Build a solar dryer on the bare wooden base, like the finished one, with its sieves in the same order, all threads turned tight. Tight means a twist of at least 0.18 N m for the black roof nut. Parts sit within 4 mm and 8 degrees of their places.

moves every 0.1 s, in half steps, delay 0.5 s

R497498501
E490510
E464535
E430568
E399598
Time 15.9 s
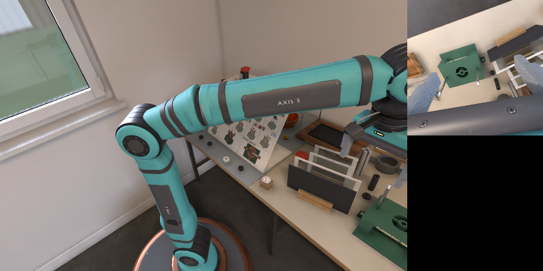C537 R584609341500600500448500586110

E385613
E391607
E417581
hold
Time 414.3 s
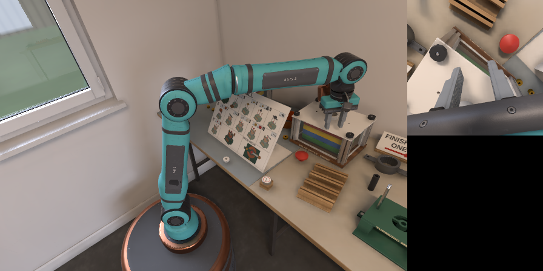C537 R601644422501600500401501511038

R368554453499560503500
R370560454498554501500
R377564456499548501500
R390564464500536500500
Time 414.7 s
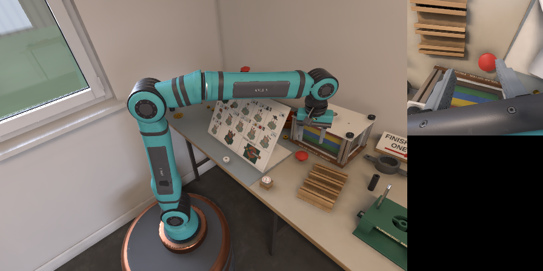C537 R577651413501600500413501549058

R411562469500526500500
R440552478500514500500
R465540487
R486522496
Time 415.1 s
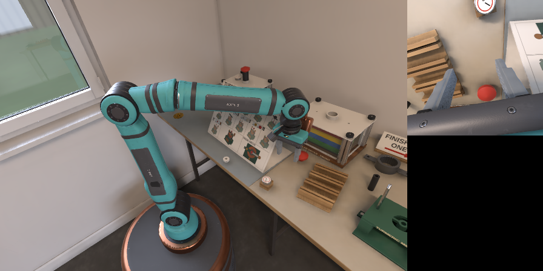C537 R554661405500600500436500577058

hold
hold
hold
hold
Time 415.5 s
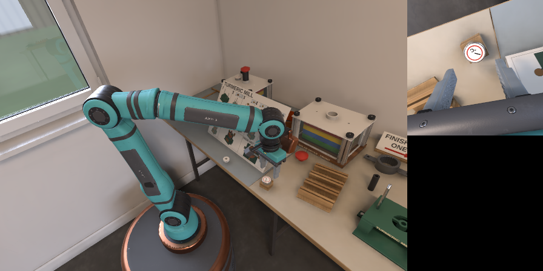C537 R540672400500600500449500586058

hold
R498498499
R499498497
hold
hold
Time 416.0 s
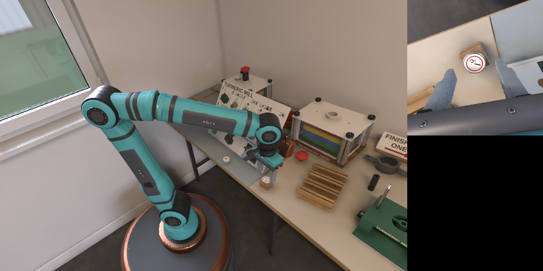C537 R539674400500600500449500586058

hold
R497506501
R497516501
R497528501
R499534502
R497532501
R497524501
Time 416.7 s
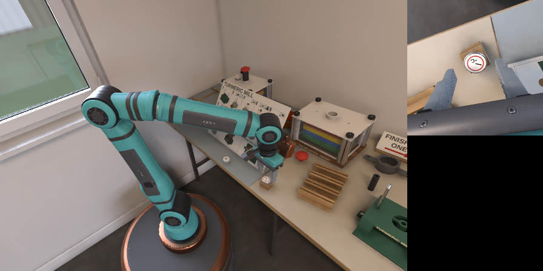C537 R539675399500600500449500586058

R498512499
hold
hold
R498498499500500500494
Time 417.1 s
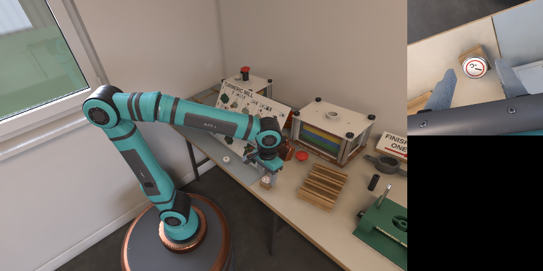C537 R539680400500600500449500586058

hold
R498498499500500500494
hold
R497498501500500500494
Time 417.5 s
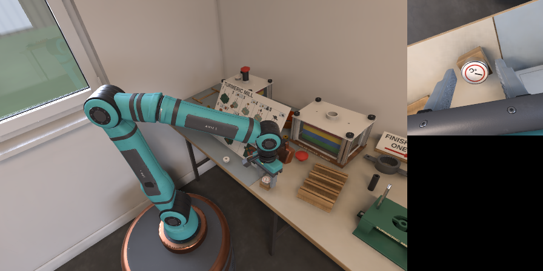C537 R539682400500600500449500586058

hold
R497498501500500500494
hold
R498498499500500500494
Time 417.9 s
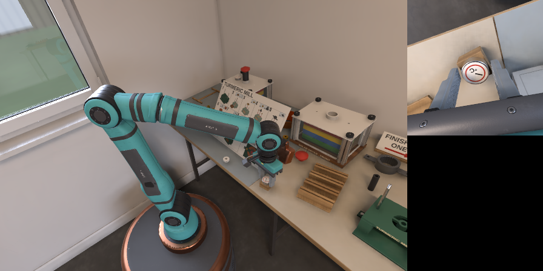C537 R539682399500600500449500586046

hold
hold
hold
R499486502
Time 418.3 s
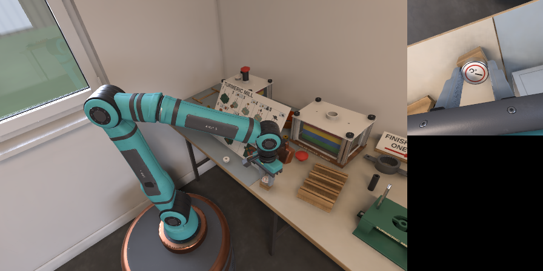C537 R539682399500600500449500586036

R499470502
R499450502
R503438502
R518428509500506500500
R539422516500512500500
R567416528500526500500
R589414538500540500500
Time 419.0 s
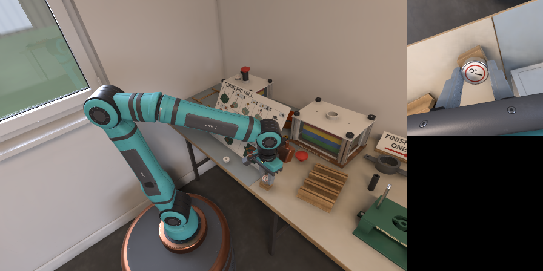C537 R539678400500600500449500586036

R607416546500554500500
R614422549500562500500
R618428550500566500500
R618432551500568500500
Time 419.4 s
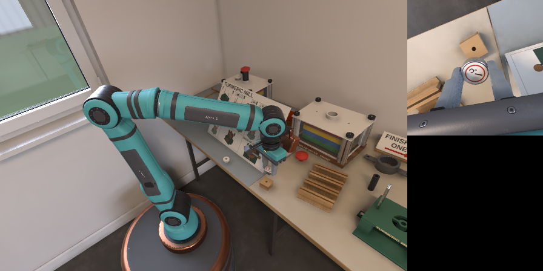C537 R545665402500600500454500589036

R621438551500570498500
R621444554500572498500
R623452553500572498500
R626456555500570500500
